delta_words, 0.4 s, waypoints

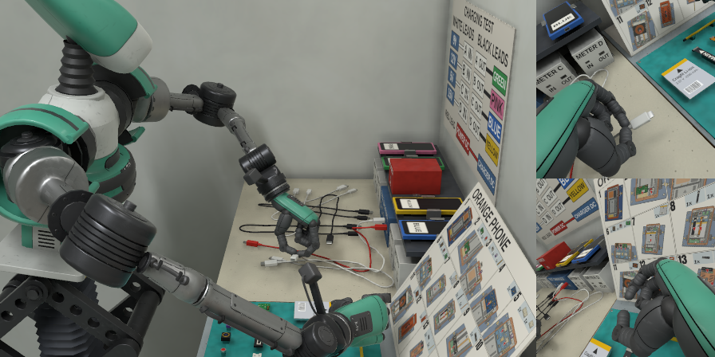R 141 622 1002, -4 36 93, 99 -11 9, 6, tips 17 31 106, 18 62 108, 6 43 74, -10 40 66, -21 39 60. L 49 662 1234, -9 95 -29, -97 -1 26, 0, tips 17 -38 106, 19 -52 108, 7 -45 63, -11 -43 56, -22 -41 51. Base. Camera 714, -1 36 93, 100 2 0

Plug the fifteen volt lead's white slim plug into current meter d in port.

R right 0 open 1i500500500m500500501r500499500l500500500 L right 36 up 1 tipnear 1 ccw 34t504479486i505519485m500500500r500500500l501500501 B500500500
